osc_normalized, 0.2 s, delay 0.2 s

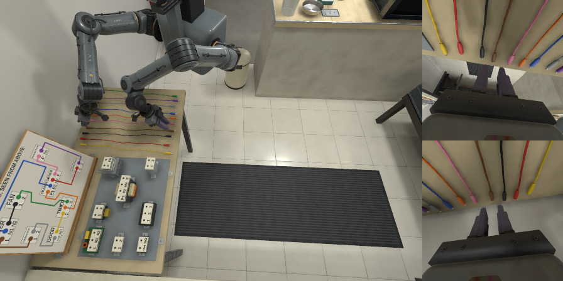R 638 -250 69, 28 -44 -85, 85 53 1, 24. L 425 119 69, -22 40 -89, -87 -49 0, 23. Base. Camera 745 613 986, -36 -25 -90, -54 84 -1

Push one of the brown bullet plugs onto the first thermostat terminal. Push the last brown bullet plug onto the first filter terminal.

[0.013, -0.016, -0.119, 0.001, -0.001, -0.021, 0.50, -0.011, 0.019, -0.122, 0.000, 0.000, 0.007, 0.51, 0.000, 0.000, 0.000]
